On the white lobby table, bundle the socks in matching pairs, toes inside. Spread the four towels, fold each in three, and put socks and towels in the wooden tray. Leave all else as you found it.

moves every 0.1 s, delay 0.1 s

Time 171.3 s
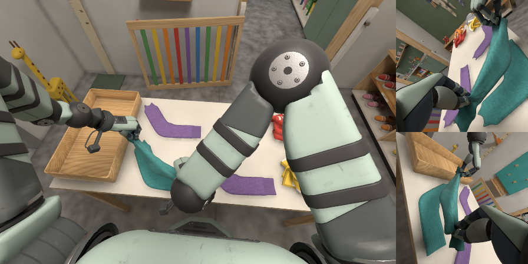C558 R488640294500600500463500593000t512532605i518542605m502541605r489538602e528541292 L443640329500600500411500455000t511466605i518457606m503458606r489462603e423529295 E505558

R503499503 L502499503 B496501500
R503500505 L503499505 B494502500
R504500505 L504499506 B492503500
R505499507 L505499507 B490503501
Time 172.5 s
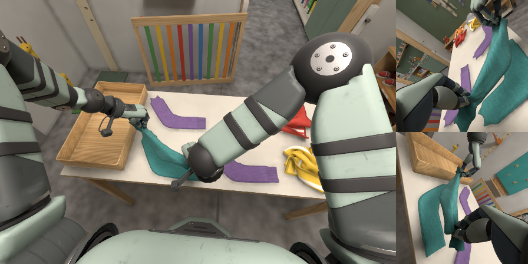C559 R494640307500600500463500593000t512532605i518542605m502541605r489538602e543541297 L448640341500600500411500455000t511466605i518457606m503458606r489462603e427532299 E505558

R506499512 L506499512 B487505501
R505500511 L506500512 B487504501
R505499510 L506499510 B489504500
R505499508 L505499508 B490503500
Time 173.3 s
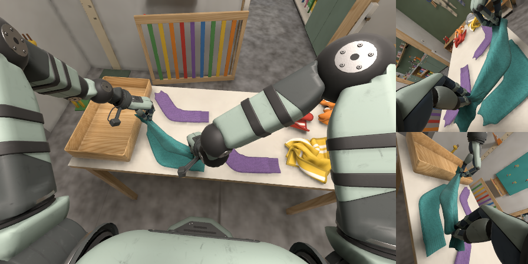C558 R497640315500600500463500593000t512532605i518542605m502541605r489538602e552542298 L452640350500600500411500455000t511466605i518457606m503458606r489462603e429535302 E505558

R501500500 L501500500
hold
R501499498
hold
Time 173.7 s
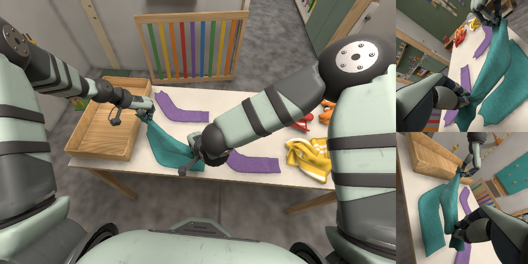C559 R497640315500600500463500593000t512532605i518542605m502541605r489538602e552543297 L452640350500600500411500455000t511466605i518457606m503458606r489462603e429536301 E505558

hold
hold
hold
hold
R498505494 L498505494
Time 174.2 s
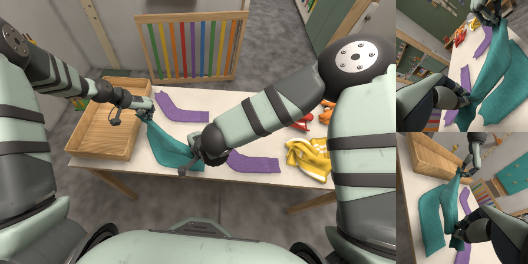C559 R497640315500600500463500593000t512532605i518542605m502541605r489538602e552542298 L452640350500600500411500455000t511466605i518457606m503458606r489462603e429536301 E505558

R494511489 L495511489
R492514487 L492515487
R492513487 L492514489
R493514487 L493514488
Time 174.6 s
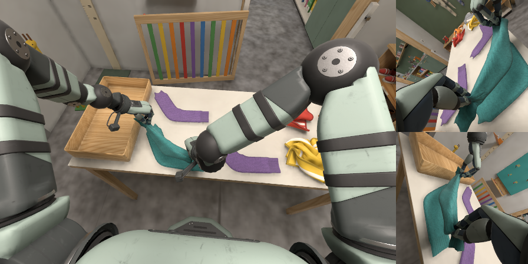C559 R495644312500600500463500593000t512532605i518542605m502541605r489538602e547545299 L450644347500600500411500455000t511466605i518457606m503458606r489462603e428537302 E505558

R494514488 L494514488
R496514490500501501500 L496514491
R497514493 L497514493
R498514495 L498514495500501500500
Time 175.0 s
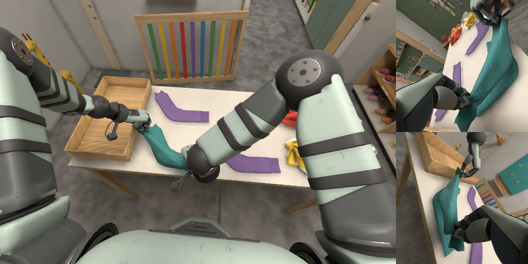C559 R492650308500600500463500593000t512532605i518542605m502541605r489538602e540550300 L447650343500600500411500455000t511466605i518457606m503458606r489462603e426541304 E505558

R499513496 L499513496
R502512499 L501511500
R504510503 L504510504
R506509506 L506509506
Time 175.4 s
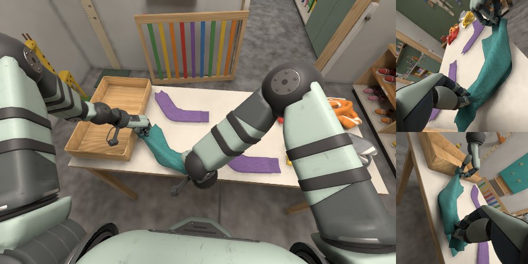C559 R492656307500600500464500593000t512532605i518542605m502541605r489538602e539556301 L447657342500600500410500456000t511466605i518457606m503458606r489462603e425547306 E505558

R506509506 L507508507
R506509506 L506509506
R505509506 L505509506
R506509506 L505509506
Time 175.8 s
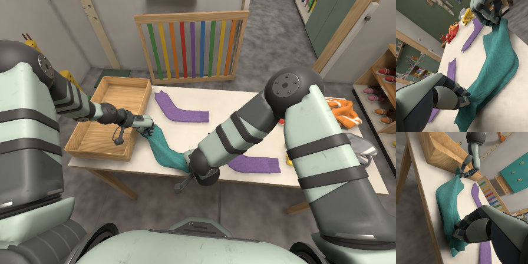C559 R493660310500600500464500593000t512532605i518542605m502541605r489538602e540558302 L448660345500600500410500456000t511466605i518457606m503458606r489462603e426551307 E505558

R506509506 L506509506
R506509506 L506509506
R505509505e508510503 L506509506
R504508504 L505508504
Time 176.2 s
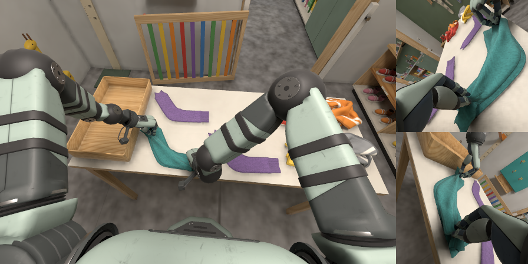C559 R496665313500600500464500593000t512532605i518542605m502541605r489538602e544562303 L451665348500600500410500456000t511466605i518457606m503458606r489462603e428557310 E505558

R504506503 L503506502
R503505502 L502504502
R503505502 L502504502
L502503501
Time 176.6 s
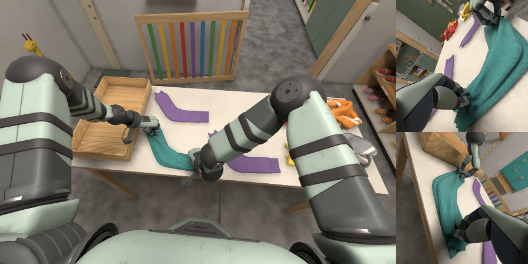C559 R497668315500600500464500593000t512532605i518542605m502541605r489538602e545564303 L452668349500600500410500456000t511466605i518457606m503458606r489462603e428559310 E505558

hold
L501499499
hold
hold
hold
L501499499
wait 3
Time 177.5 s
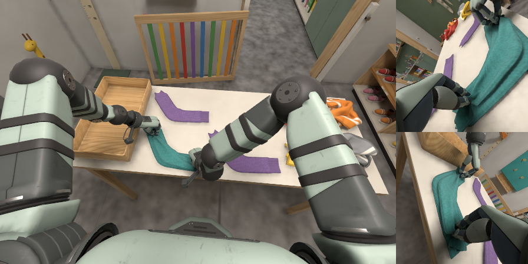C559 R497668315500600500464500593000t512532605i518542605m502541605r489538602e546564303 L452669350500600500410500456000t511466605i518457606m503458606r489462603e428560311 E505558

L501499499
R501500499t504529486i497484492m502495497r500503501 L501500499t504472486i498516493m501507496r500497500
R500502499t502510495i499501499m501506500r499513502 L501501499t502492495i499499499m500494499r499488501
Rt500486499i500520501m500521501r499527502 L501501499t501516500i500483500m501483500r498477501
R501501499t500477499i499524500m501524500 Lt502521500i500479500m501480500r500474500
R501500499t500474500i499522499m501520500r501514499 Lt501527500i500480499m501484500
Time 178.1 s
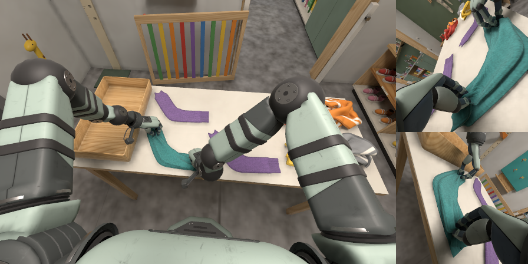C559 R497669315500600500464500593020t513524604i518556606m502557606r488560604e545565303 L452670350500600500410500456018t512475605i518444606m503444605r488442604e428561311 E505558

Rt500486500i498517497m502511499r501507498 Lt500515500i500487499m500488500
Rt500496500i499512498m501507500r501505498 Li500495499r501496499
Ri500503500m500503500 Lt500501500
Ri501497501m500500501r500502500 Lm500499500
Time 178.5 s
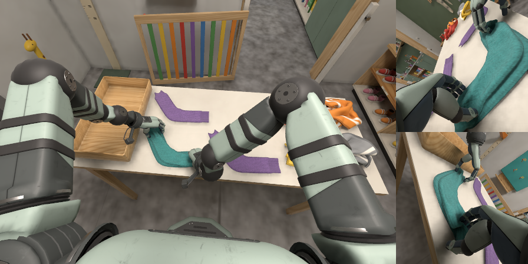C559 R497669315500600500464500593048t513510604i517573604m504569605r489567602e545565303 L452670350500600500410500456045t512490605i518432605m503433605r489432602e428560311 E505558

Ri501495501m500499500
Rm500499500
Rm500499500
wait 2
R501494499 L501495499
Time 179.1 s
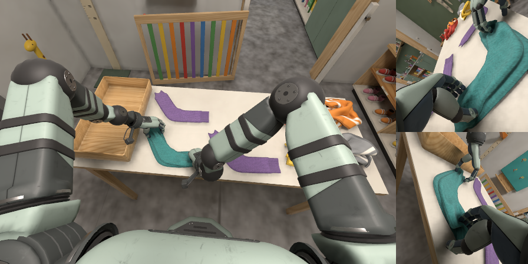C559 R497669315500600500464500593044t513511605i518568605m504568605r489568602e545565303 L452670350500600500410500456045t513489605i518433605m503432605r490432602e428560311 E505558

R501489499 L501491498
R501487498 L501488498
R501487499 L500488499
R501487499 L501488499
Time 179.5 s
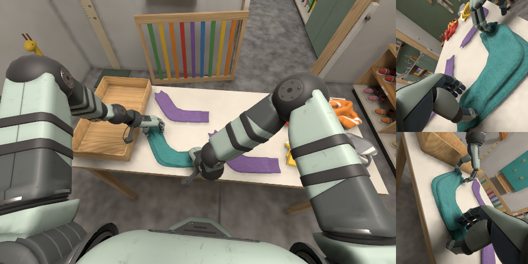C559 R497666315500600500464500593044t513511605i518568605m504567605r489568602e546562303 L453667350500600500410500456045t513489605i518433605m503432605r490432602e428558310 E505558

R501488499500499500500 L501488499
R504488499500496500500 L501489500
R507488498501492500500 L500490500
R510489498501489500500 L500490500
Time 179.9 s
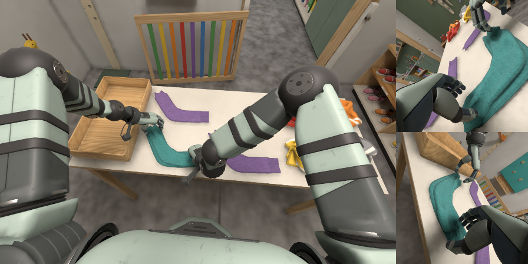C559 R498661315500600500461500592044t513511605i518568605m504567605r489568602e548557302 L453662350500600500410500456045t513489605i518433605m503432605r490432602e429554309 E505558

R510489498500489500500 L500490500
R510489498500489500500 L500490501
R509489498500489500500 L500491501
R509489498500490500500 L500491500
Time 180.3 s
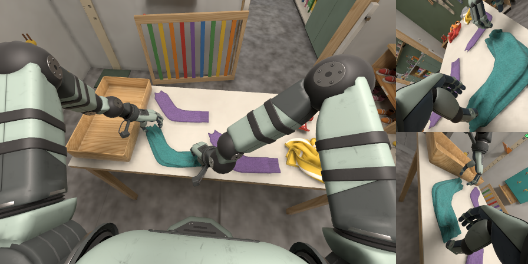C559 R501656315500600500447500585044t513511605i518568605m504567605r489568602e556552301 L452658351500600500410500456045t513489605i518433605m503432605r490432602e428551308 E505558

R509490498500490501500 L500491500
R506493499 L500493500
R503497499500498500500 L501497499
hold
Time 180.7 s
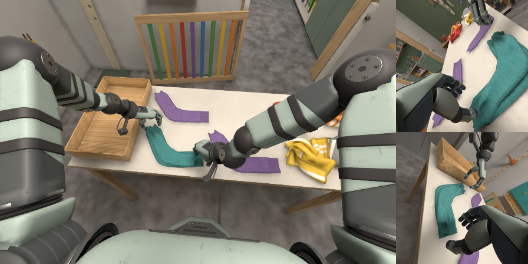C559 R505653314499600500437499578044t513511605i518568605m504567605r489568602e565549299 L452655351500600500410500456045t513489605i518433605m503432605r490432602e428549308 E505558

hold
L499503502t500501500i500498500m500498500r500498500
L498507504t500505500i500494500m500495500r500495500
L498510504t500508500i500491500m500492500r500492500
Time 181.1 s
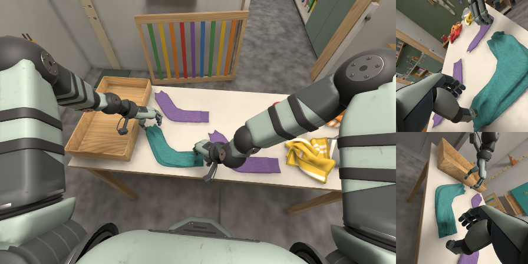C559 R505653314500600500437500577044t513511605i518568605m504567605r489568602e565549299 L452656352500600500410500456045t513489605i518432605m503432605r490431602e428549308 E505558

L498510504m500493500
L498509505
L498509505t500502500
L498509504
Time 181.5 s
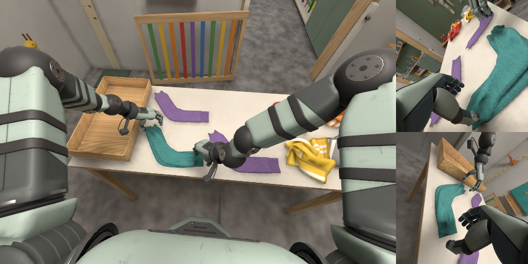C559 R505653314500600500437500577044t513511605i518568605m504567605r489568602e565549299 L450660354500600500410500456060t513497605i518424605m503424605r490424602e427554309 E505558

L498508504
L499505502
hold
hold
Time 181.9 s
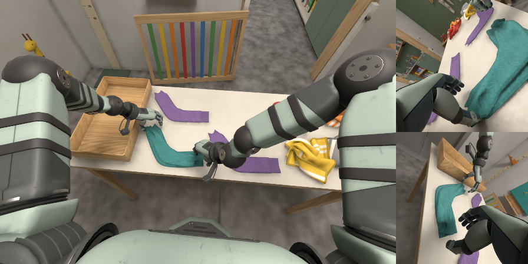C559 R505653314500600500437500577044t513511605i518568605m504567605r489568602e565549299 L449664356500600500410500456062t512498605i518424605m503424605r490424602e427559310 E505558

L501499499
L501500499
L501504499
L501508499
L501510499
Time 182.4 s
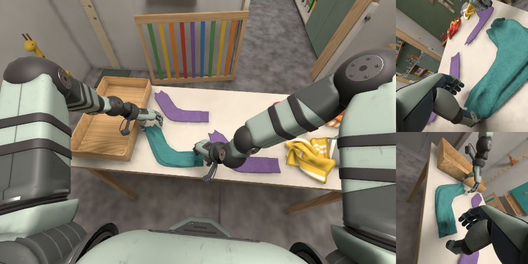C559 R505653314500600500437500577044t513511605i518568605m504567605r489568602e564549299 L449665356500600500410500456062t512498605i518424605m503424605r490424602e427559310 E505558

L500511499
L500508499
L501505499
L501504499
